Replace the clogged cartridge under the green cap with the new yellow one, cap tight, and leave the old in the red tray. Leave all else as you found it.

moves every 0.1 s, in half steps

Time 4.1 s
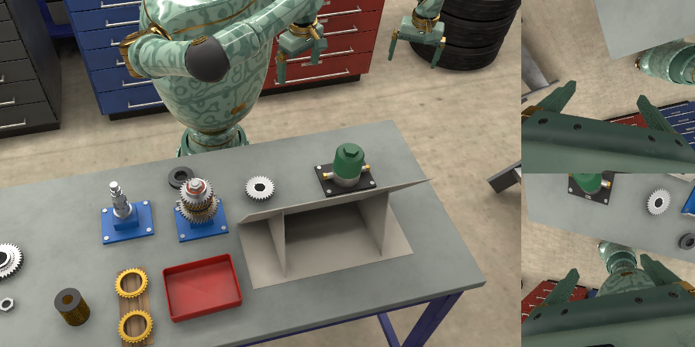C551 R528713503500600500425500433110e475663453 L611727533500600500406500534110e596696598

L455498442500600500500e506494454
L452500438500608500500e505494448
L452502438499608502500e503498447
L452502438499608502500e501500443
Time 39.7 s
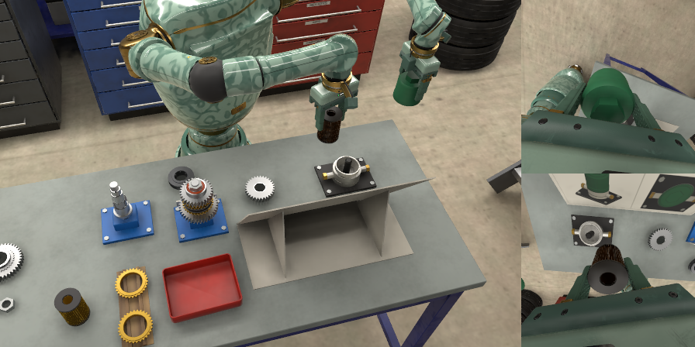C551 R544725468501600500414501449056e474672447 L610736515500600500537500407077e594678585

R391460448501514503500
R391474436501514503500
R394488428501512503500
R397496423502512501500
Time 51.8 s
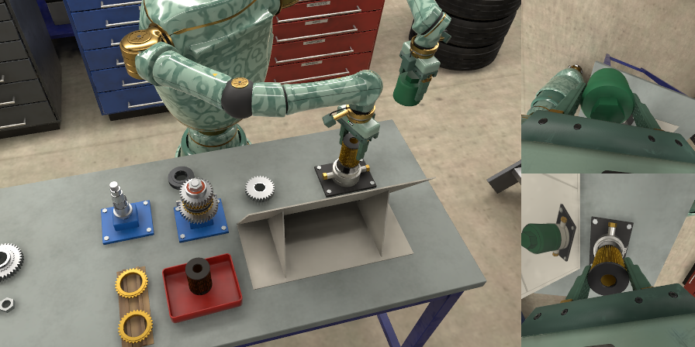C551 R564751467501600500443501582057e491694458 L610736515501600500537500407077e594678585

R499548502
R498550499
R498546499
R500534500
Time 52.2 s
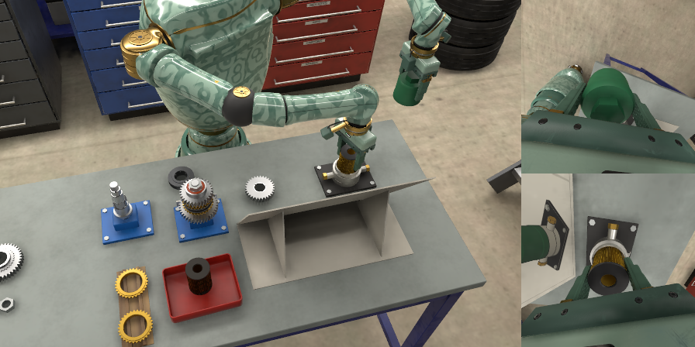C551 R564762467501600500443500582057e492700458 L610736515501600500537500407077e594678585

R500522500
R500510500
hold
hold
R500504500499500502534
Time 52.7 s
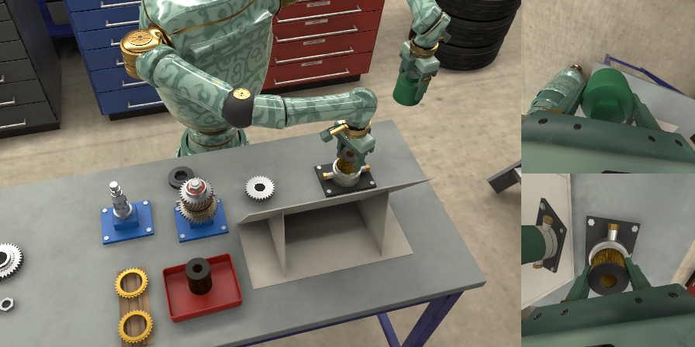C551 R564763467501600500443501582057e492702458 L609736515501600500537500407077e594678585

hold
hold
hold
R497494501
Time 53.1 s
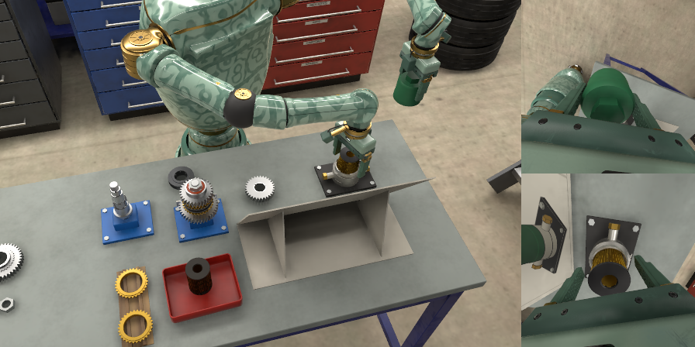C551 R564764467500600499443501582091e492702459 L610736515500600500537500407077e594678585

R497478501
R497460501
R496436499
R488420500
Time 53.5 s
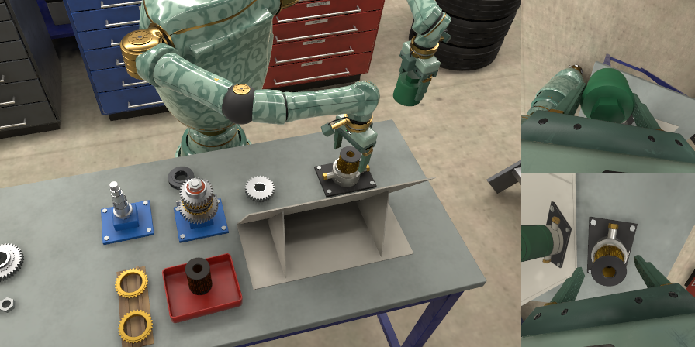C551 R564756466500600499443501582091e491697458 L610736515500600500537500407077e594678585

R458416494
R428422486e441460437 L495498497
R403438480 L477496477500496500500
R391456476 L456496454500494500500
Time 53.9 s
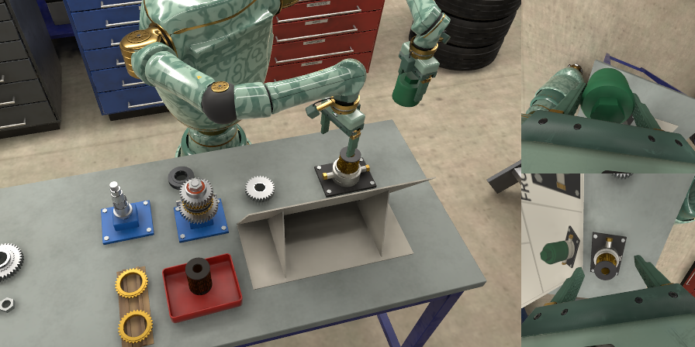C551 R550739464501600499443502582091e479688446 L608736513500600500538500408077e594677583

R384470476 L437496432500492500500
R384480476 L422496418500488500500
R382488475 L416496414500488500500
R381496477 L416498414498490499500
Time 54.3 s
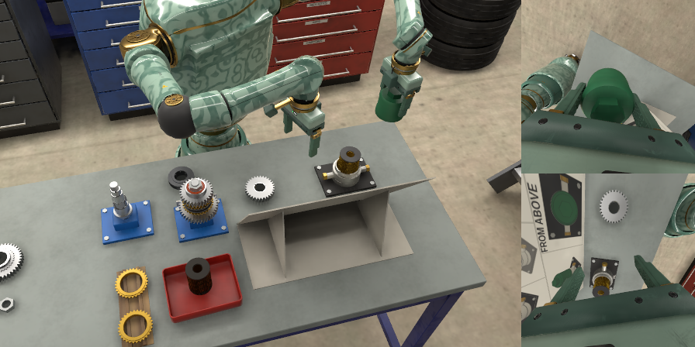C551 R529734459502600499443502582091e457685433 L594735498500600501545501410077e590673567

R389502480 L416502414498490499500
R401506480 L416506414497488501500
R420510483 L422510418497488501500
R442510490 L431514426500490500500
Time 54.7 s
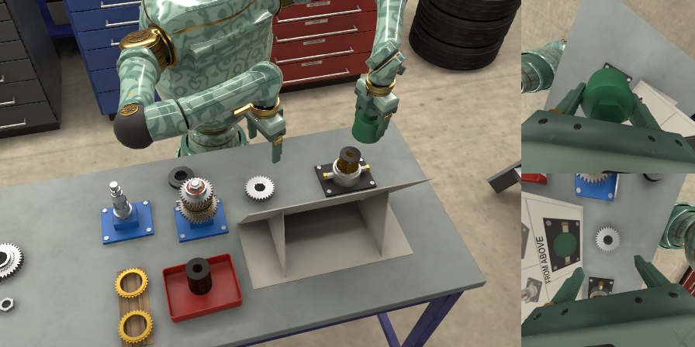C551 R504735454502600499443502582091e436687428 L574737477500600501553500415077e581671547

R469506496 L445516442500492500500
L460514459497494501500
R499500502 L482508481
L496502495
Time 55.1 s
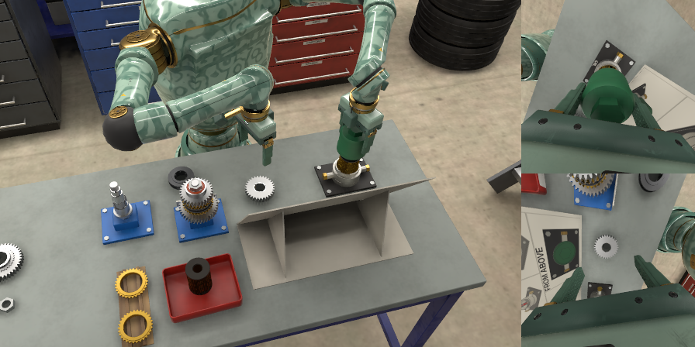C551 R500736453501600500443501582091e433687427 L565740467500600500557500418077e575673538

hold
hold
L499514502500498500500
L499532502500496500500
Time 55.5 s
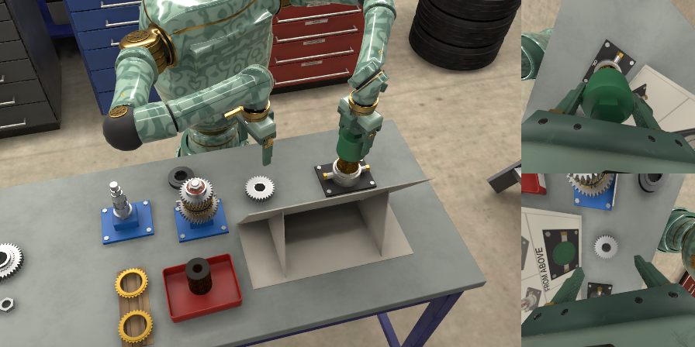C551 R500736454501600500443501582091e433687427 L565743467500600500557500418077e575674537

L499548502500494500500
L499556502500492500500
L499552502500492500500
L500540500498494499500
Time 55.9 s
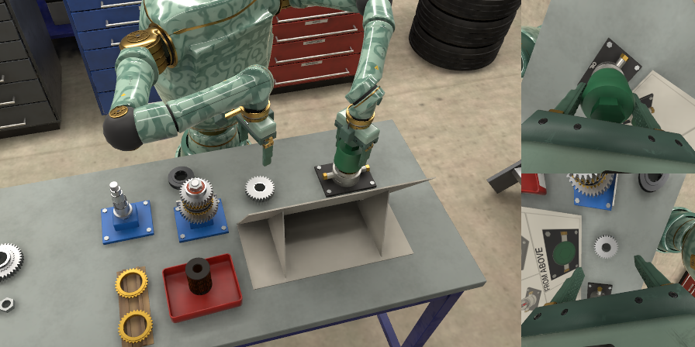C551 R500736453501600500443501582091e433687427 L565753467500600500561500421077e576679536

L500530500
L499520502500498500500
L499512502500498500500
L499510502500504500500
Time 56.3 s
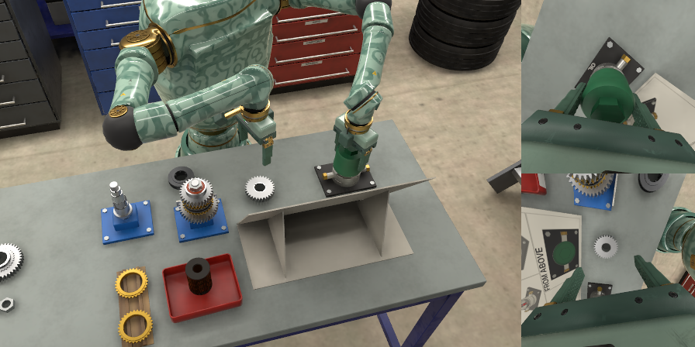C551 R500736454501600500443501582091e433687427 L565757467501600501563500422077e576682535

L499512502499536502500
L500512500499570502500
L498506499499594502500
L498506499500604500500e509528504
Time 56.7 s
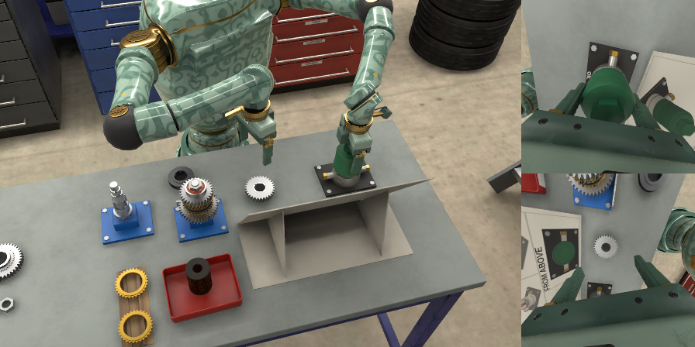C551 R500736454501600500443501582091e433687427 L565758467500600500512500401077e578686536

L498506499500608500500
L498506499500610500500
L498506499500610500500
L497506501499610502500
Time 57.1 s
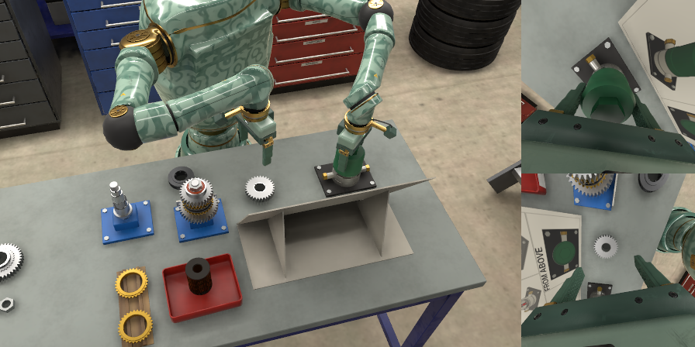C551 R500736454501600500443501582091e433687427 L565758467501600500435500424077e580692537

L497506501501610503500
L497506501501610503500
L497506501501610503500
L497506501501610503500
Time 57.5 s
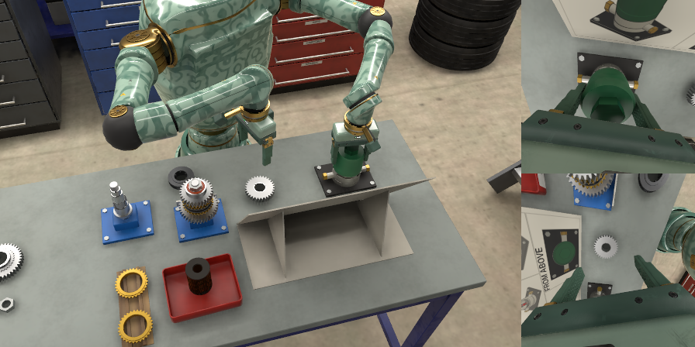C551 R500736454501600500443501582091e433687427 L565758467501600499400501497077e581698537

L497506501501610503500
L499506502501610503500
L499506502502610501500
L499506502502610501500
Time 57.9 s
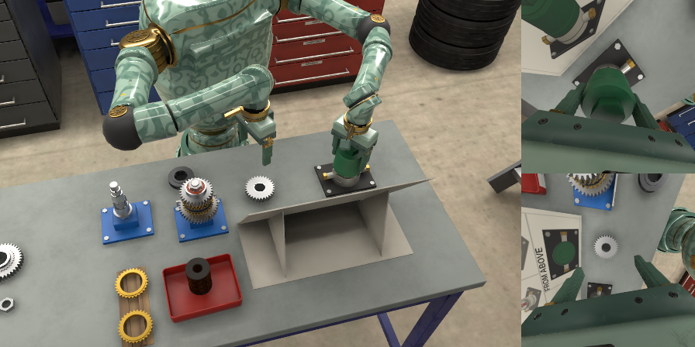C551 R500736454501600500443501582091e433687427 L565758467500600499423501564077e581705538

L500506500502610501500
L500504500502610501500
L500504500502608501500
L500504500502610501500
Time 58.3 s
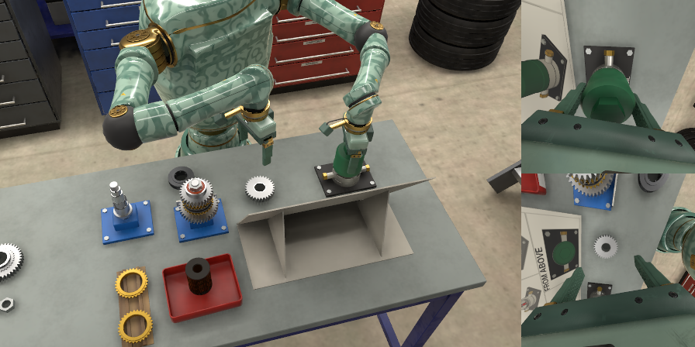C551 R500736454501600499443501582091e433687427 L565759468500600499505501600077e580710538

L500504500502610501500
L501504498502610501500
L499504497502610501500
L499504497502610501500
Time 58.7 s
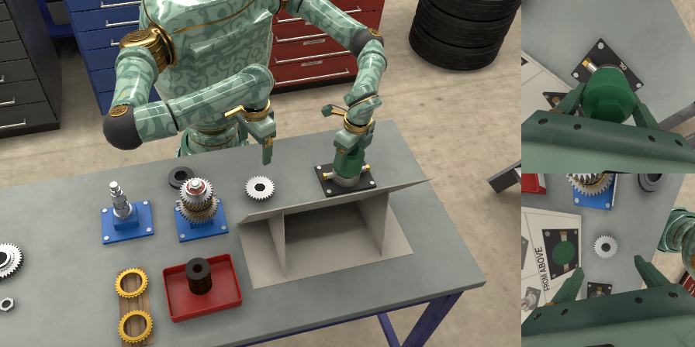C551 R500736454501600499443501582091e433687427 L565759468500600500577500564077e579716537

L499504497502610501500
L499504497500610500500
L498504496500610500500
L498504496500610500500
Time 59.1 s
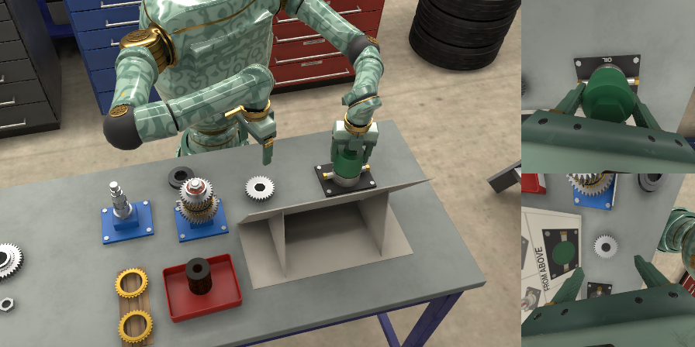C551 R500736454501600499443501582091e433687427 L565759468500600500599500486077e576721537

L498504496500610500500
L496504495500606500500
L496504495500594500500
L496504495500576500500
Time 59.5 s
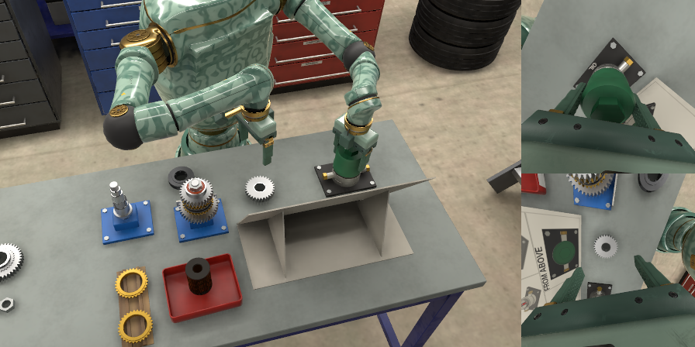C551 R500736454501600499443501582091e433687427 L565759468501600500564500423077e574725536

L496504495500544500500
hold
hold
L495504497500500500519
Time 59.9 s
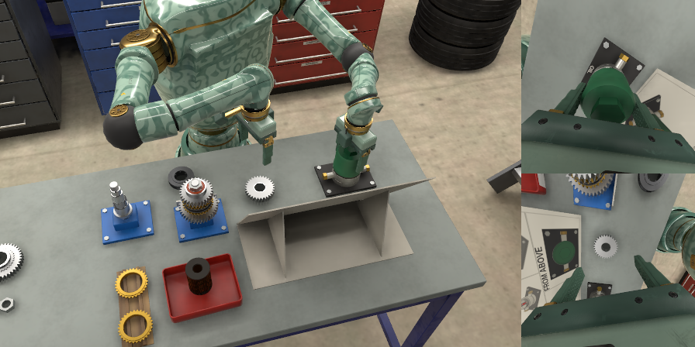C551 R500736454501600499443501582091e433687427 L565759468501600500554500416080e573726535

hold
hold
hold
L501498503500494500500
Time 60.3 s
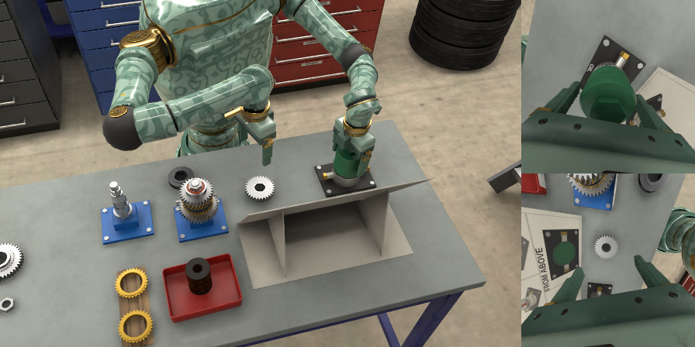C551 R500736454501600500443501582091e433687427 L565760467500600500555500416096e573727535

L500498500500464500500
L500498500500430500500
L502498501500408500500e511484505
L499498502500396500500
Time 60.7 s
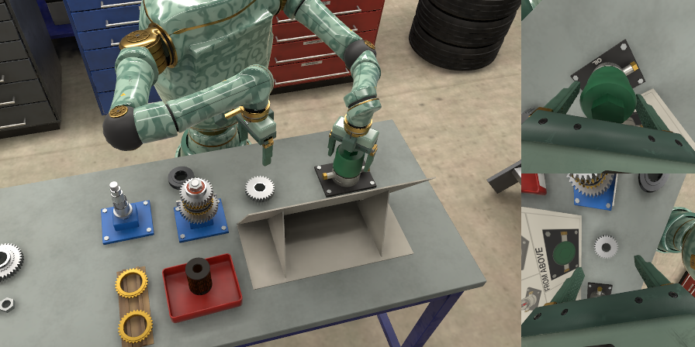C551 R500736454501600500443501582091e433687427 L565760467500600500591500458096e574724536

L499498502500392500500
L500498500500392500500
L499498502500392500500
L499498502501392498500
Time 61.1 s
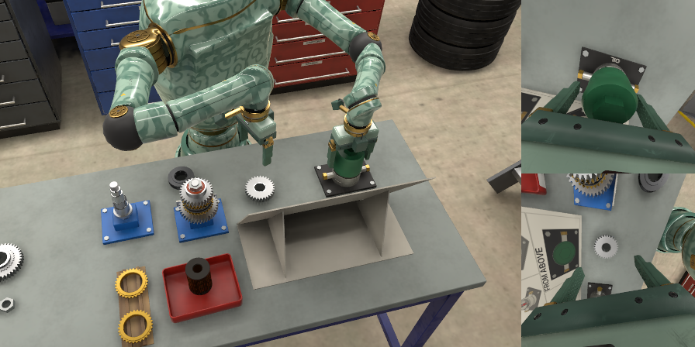C551 R500736454501600500443501582091e433687427 L565759467500600500592500539096e577718537

L499498502500392500500
L500498500500392500500e508482503
L502498501500394500500
L499500502500392500500
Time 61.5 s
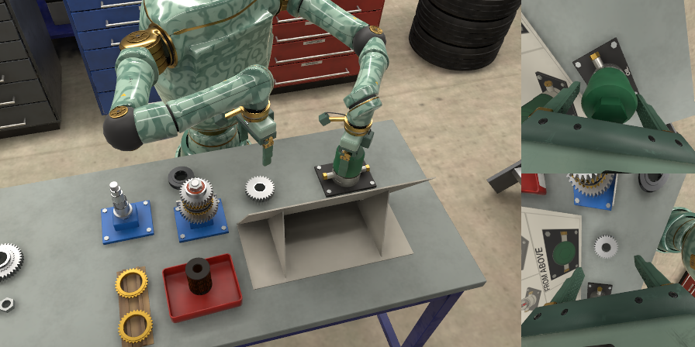C551 R500736454501600500443501582091e433687427 L565759467500600500534500594096e579713537

L499498502500392500500
L499498502502392501500
L500498500502392501500
L500498500501392498500
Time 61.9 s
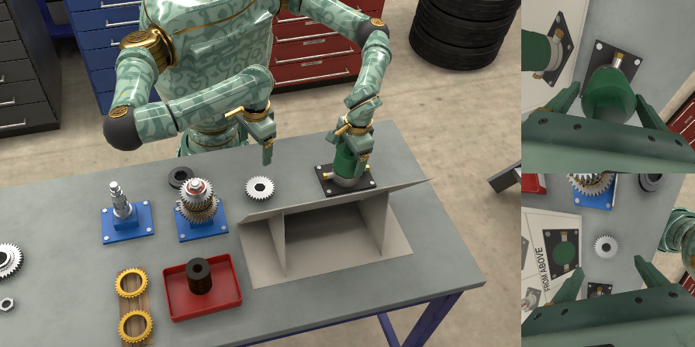C551 R500736454501600500443501582091e433687427 L565759467500600500453500588096e581707538

L499498502501392498500
L499498502500394500500
L502498501500394500500
L500498500500392500500
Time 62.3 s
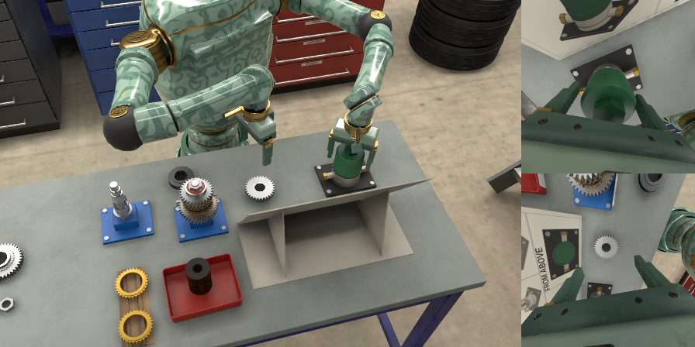C551 R500736454501600500443501582091e433687427 L565759467500600500403500526096e581701537

L499498502500392500500
L499498502500392500500
L499498502500392500500
L500498500500392500500
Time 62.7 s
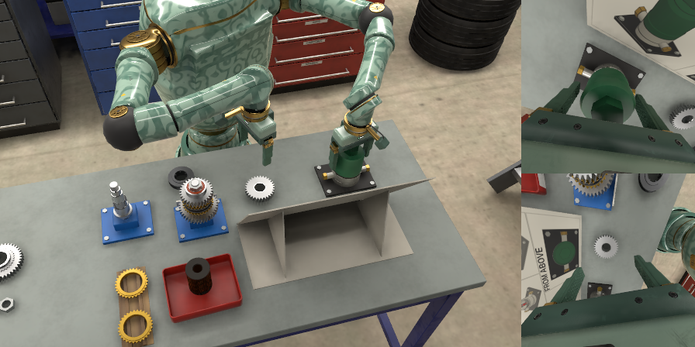C551 R500736454501600500443501582091e433687427 L565759467500600500411500455096e581695537

L500498500500392500500
L500498500500392500500
L499498502500392500500
L501498503500392500500
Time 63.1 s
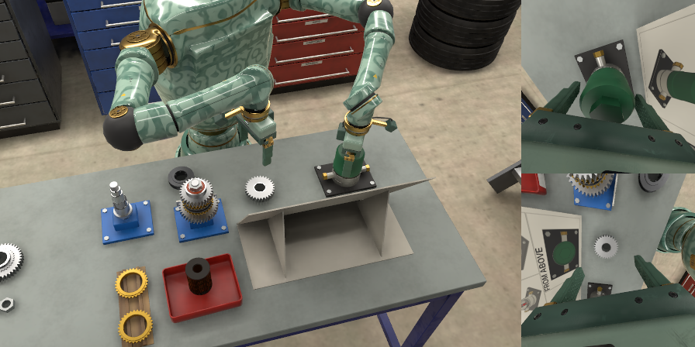C551 R500736454501600500443501582091e433687427 L565759467500600500483500401096e579689536

L499498502500392500500
L500498500500396500500
L500498500501410498500
L499498502501428498500
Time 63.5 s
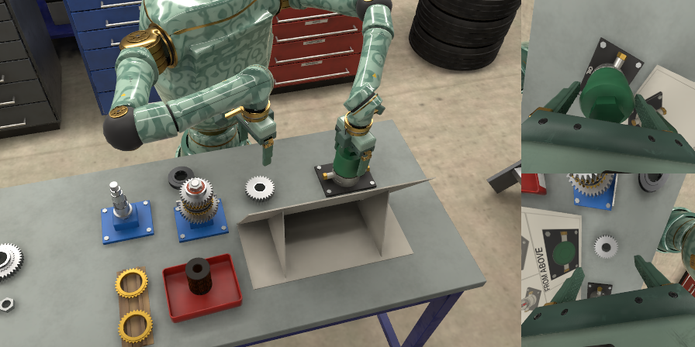C551 R500736454501600500443501582091e433687427 L565759467500600501553500416096e577683535

L499498502500458500500
hold
hold
hold
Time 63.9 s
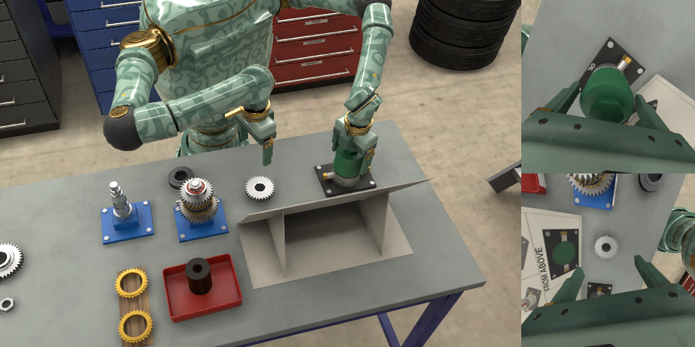C551 R500736454501600500443501582091e433687427 L565759467500600501563500423096e576682535

L500498500498500499460
L500498500498500499460
L500498500500500500460
L503498499500500500490
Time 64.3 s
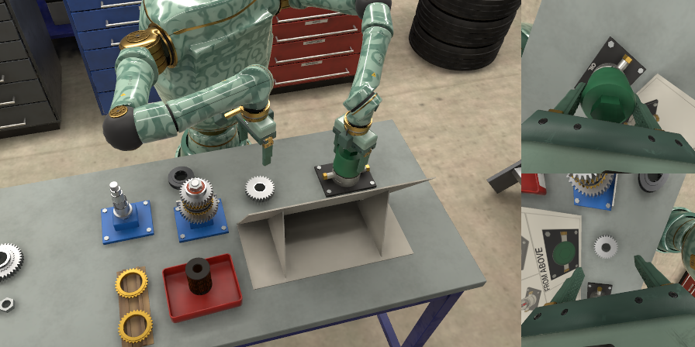C551 R500736454501600500443501582091e433687427 L565759467500600500563500423078e576682535

L503498499500506500490
L503498499500538500490
L502500501500572500500
L502500501500594500500
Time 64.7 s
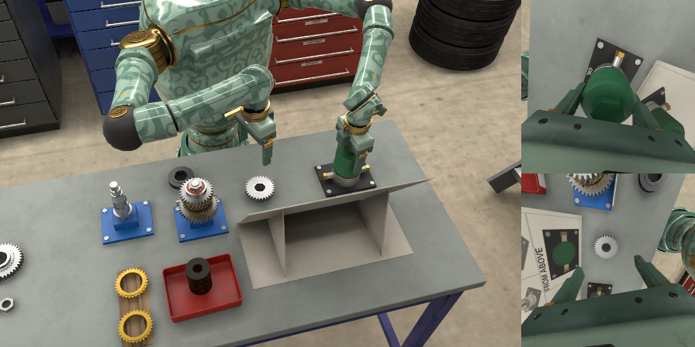C551 R500736454501600500443501582091e433687427 L565759467500600500531500405078e577684535

L500500500500604500500
L501500498499608502500
L501500498499610502500
L501500498499610502500
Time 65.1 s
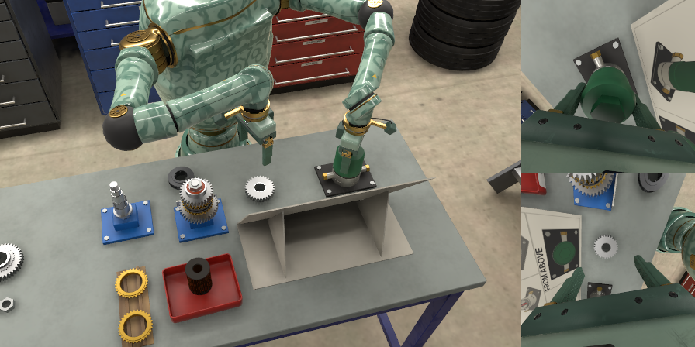C551 R500736454501600500443501582091e433687427 L565759468501600500461500408078e580691537

L501500498501610503500
L501500498501610503500
L500500500501610503500
L500500500501610503500
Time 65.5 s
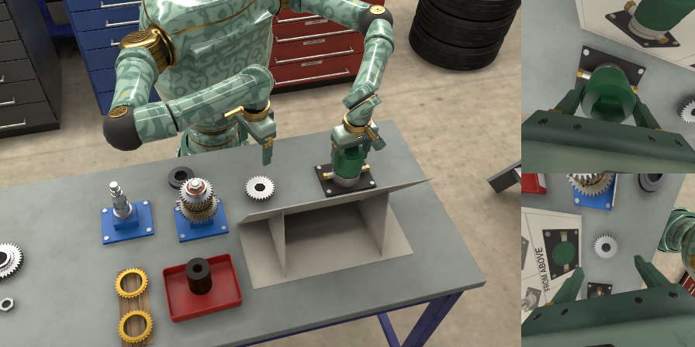C551 R500736454501600500443501582091e433687427 L565759468501600499403501476078e581697538

L500500500501610503500
L500500500501610503500
L498500499501610503500
L498498499501608503500
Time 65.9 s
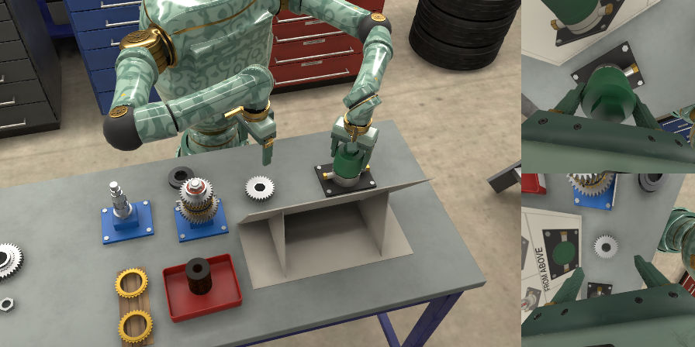C551 R500736454501600500443501582091e433687427 L565759468501600499417501556078e581704538

L498498499502610501500
L498498499502610501500
L498498499502610501500
L497498501502610501500
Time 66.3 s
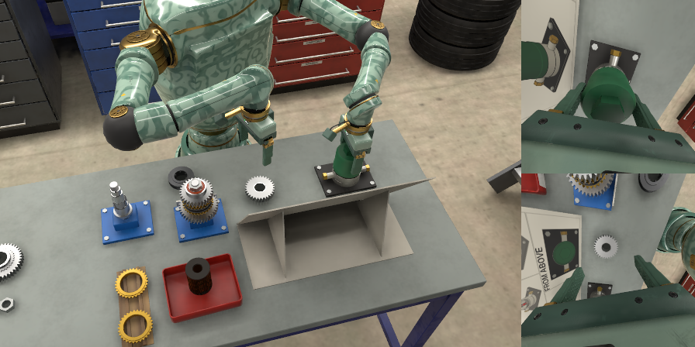C551 R500736454501600500443501582091e433687427 L565759468500600499485501599078e581709538

L497498501502610501500
L497498501502608501500
L499498502502608501500
L499498502502608501500
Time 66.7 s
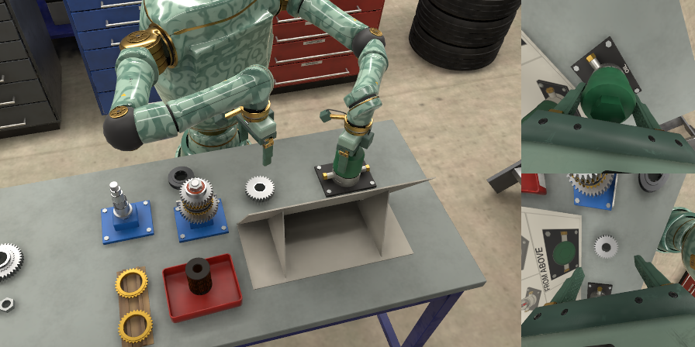C551 R500736453501600500443501582091e433687427 L565760467500600499563501578078e579715538

L499498502502608501500
L499498502502608501500
L499498502502608501500
L499498502500608500500
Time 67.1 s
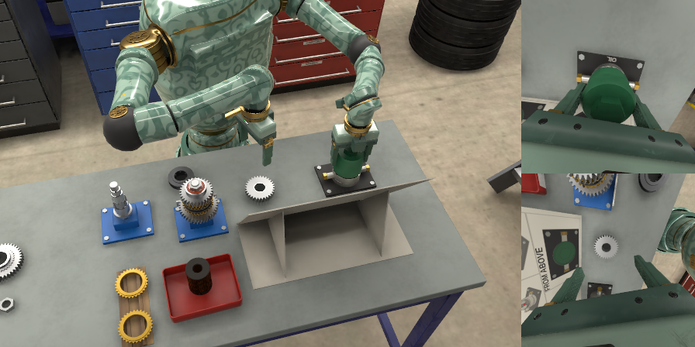C551 R500736453501600500443501582091e433687427 L565760468500600500600500506078e577720537

L499498502500608500500
L499498502500608500500
L499498502500606500500
L499498502500592500500
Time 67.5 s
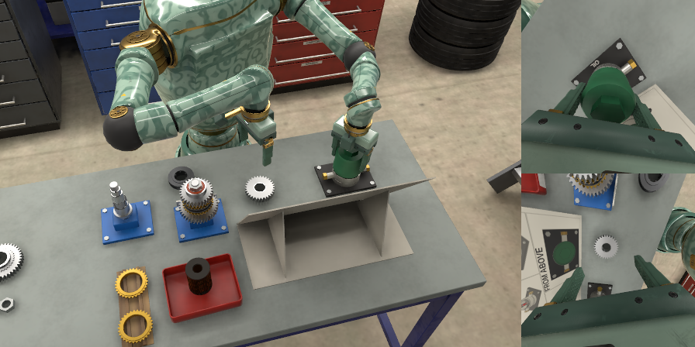C551 R500736453501600500443501582091e433687427 L565760468500600500574500432078e574725536

L500498500500572500500
L500498500500542500500
hold
hold
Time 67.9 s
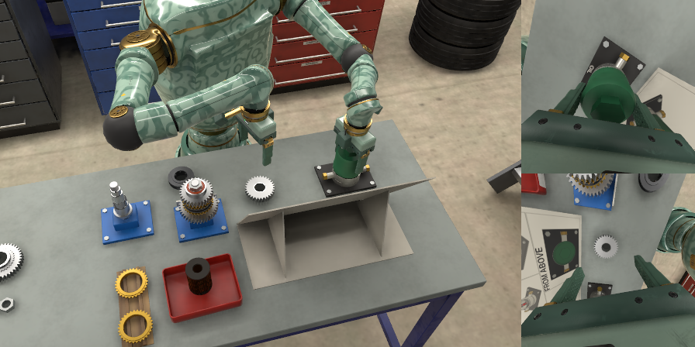C551 R500736454501600500443501582091e433687427 L565760468501600500553500416078e573727535

L502498501500500500518
hold
hold
hold
L499500502500494500500
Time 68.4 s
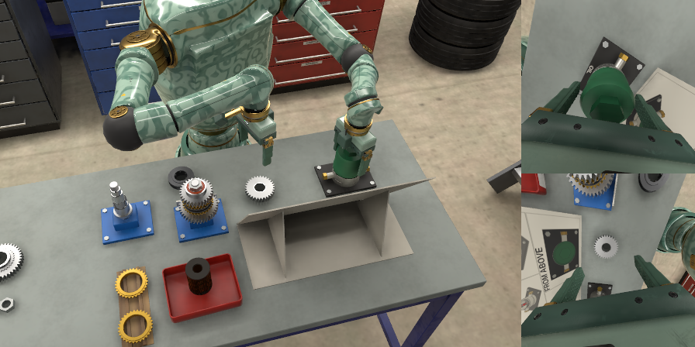C551 R500736454501600500443501582091e433687427 L565760468500600500553500415096e573727535

L499500502500462500500
L499498502500428500500
L499498502500406500500e509482504
L497498501500396500500
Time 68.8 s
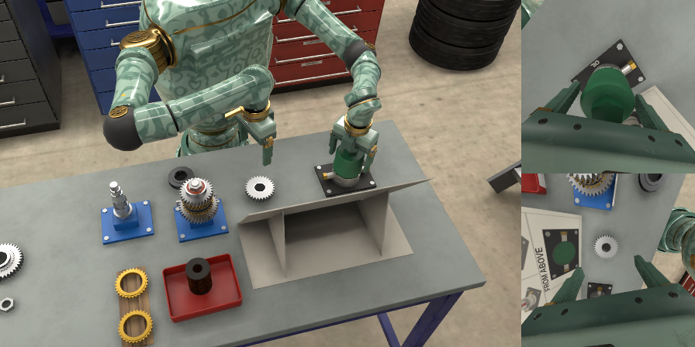C551 R500736454501600500443501582091e433687427 L565760468500600500586500449096e575724536

L499500502500394500500
L500498500500392500500
L500498500500392500500
L499498502500392500500
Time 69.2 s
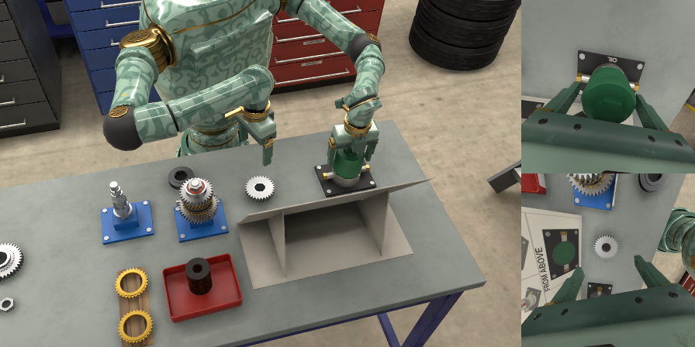C551 R500736454501600500443501582091e433687427 L565760468500600500596500529096e577718537

L499498502500392500500
L500498500501392498500
L500498500501392498500e506480499
L499498502500392500500
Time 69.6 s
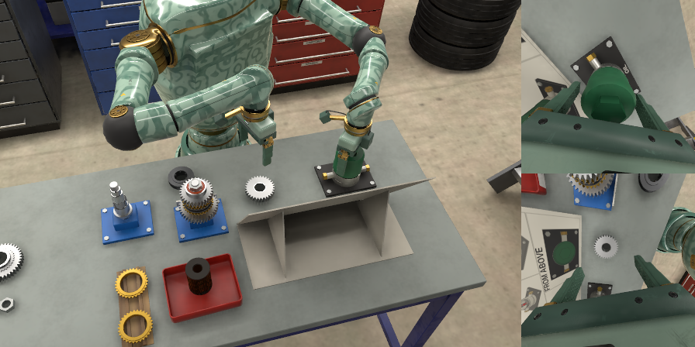C551 R500736454501600500443501582091e433687427 L565760467500600500543500590096e579713537

L499500502500392500500
L500498500500392500500
L500498500500392500500
L499498502500392500500
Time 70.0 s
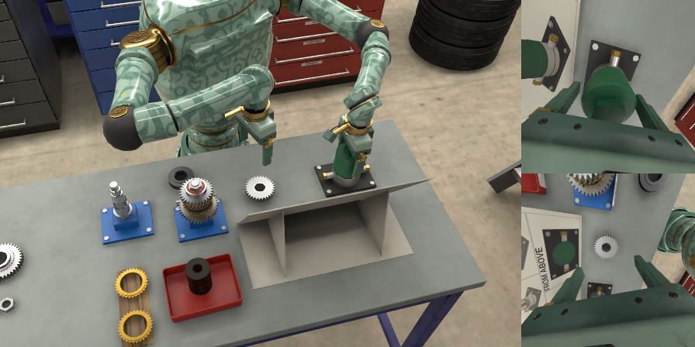C551 R500736454501600500443501582091e433687427 L565760467500600500463500593096e581708538

L499498502500394500500
L499498502500394500500
L500498500502392501500
L500498500502392501500
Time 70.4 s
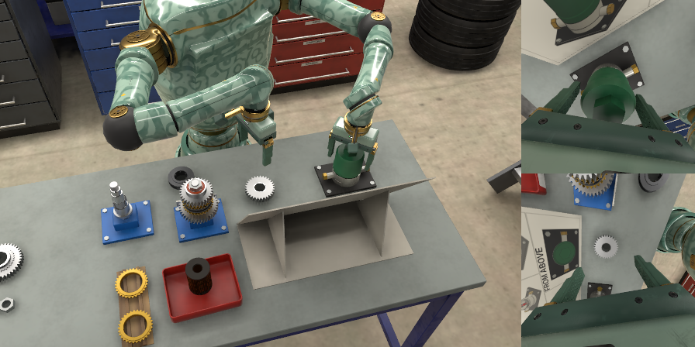C551 R500736454501600500443501582091e433687427 L565760467500600500407500536096e581702538

L500498500500392500500
L499498502501392498500
L499500502500392500500
L500500500500392500500
